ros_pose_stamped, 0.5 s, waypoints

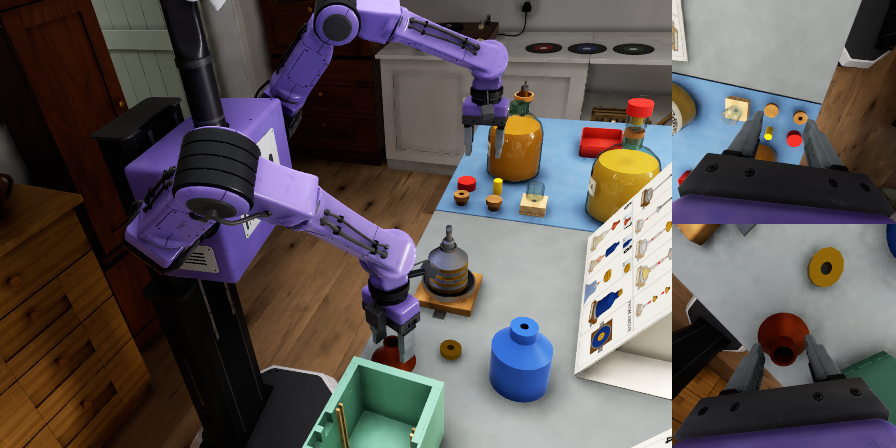R 422 -165 44, 0 0 -100, 85 -53 0, 57. L 542 334 193, 0 0 -100, -100 10 0, 57. Base. Camera 594 -819 768, -30 78 -55, 95 29 -11
right_pose: {position: {x: 0.4222, y: -0.1647, z: 0.0442}, orientation: {x: 0.874, y: 0.485, z: -0.002, w: 0.000}}
right_gripper: {position: 0.0574}
left_pose: {position: {x: 0.5421, y: 0.3336, z: 0.1927}, orientation: {x: 0.671, y: -0.741, z: 0.000, w: 0.001}}
left_gripper: {position: 0.0566}
base: {forward: 0.0000, left: 0.0000, turn_left: 0.000}

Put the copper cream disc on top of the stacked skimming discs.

right_pose: {position: {x: 0.4222, y: -0.1648, z: 0.0438}, orientation: {x: 0.874, y: 0.485, z: -0.001, w: 0.000}}
right_gripper: {position: 0.0216}
left_pose: {position: {x: 0.5421, y: 0.3336, z: 0.1926}, orientation: {x: 0.671, y: -0.742, z: 0.000, w: 0.001}}
